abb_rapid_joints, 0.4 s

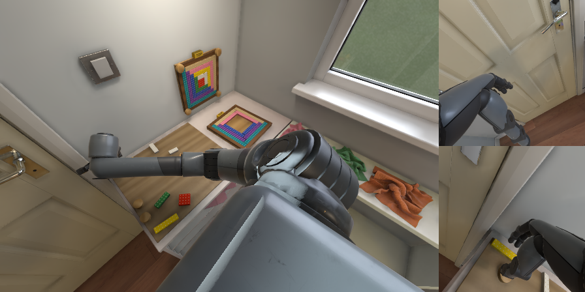R joints 37 17 -41 79 8 -73 52, 666 -69 62, -2 -2 -100, 100 -8 -1, 49, tips 17 14 124, 26 79 125, 6 79 124, -13 40 67. L joints 1 45 24 119 49 -90 5, 495 472 235, 0 0 -100, -100 0 0, 96, tips 17 13 122, 29 -106 123, 6 -107 125, -18 -107 121. Torso joints 690. Base. Head -50 51. Camera 99 -57 639, 40 -49 -78, -77 -64 0
T_ROB_R: MoveAbsJ [36.7,16.6,-41.1,79.1,7.8,-72.7,52.4], vmax, fine, tool0;
T_ROB_R: g_MoveTo 48.8;
T_ROB_R: Set_thumb [16.5,14.0,123.8];
T_ROB_R: Set_index [26.5,79.2,125.1];
T_ROB_R: Set_middle [5.6,79.5,124.4];
T_ROB_R: Set_ring [-13.1,40.4,66.7];
T_ROB_L: MoveAbsJ [0.7,45.2,23.6,118.6,49.4,-89.8,5.4], vmax, fine, tool0;
T_ROB_L: g_MoveTo 96.0;
T_ROB_L: Set_thumb [16.8,12.6,122.0];
T_ROB_L: Set_index [29.1,-106.0,123.5];
T_ROB_L: Set_middle [5.6,-106.9,124.6];
T_ROB_L: Set_ring [-18.0,-107.0,121.0];
Set_torso [689.9];
Set_base [0.0,0.0,0.0];
Set_head [-50.3,50.9];

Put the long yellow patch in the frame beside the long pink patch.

T_ROB_R: MoveAbsJ [37.1,15.5,-41.8,76.5,6.9,-70.8,53.3], vmax, fine, tool0;
T_ROB_R: g_MoveTo 48.9;
T_ROB_R: Set_thumb [16.7,14.1,123.8];
T_ROB_R: Set_index [26.5,79.6,125.2];
T_ROB_R: Set_ring [-13.2,40.5,66.6];
T_ROB_L: MoveAbsJ [0.7,45.2,23.6,118.5,49.4,-89.8,5.3], vmax, fine, tool0;
Set_head [-50.2,50.9];
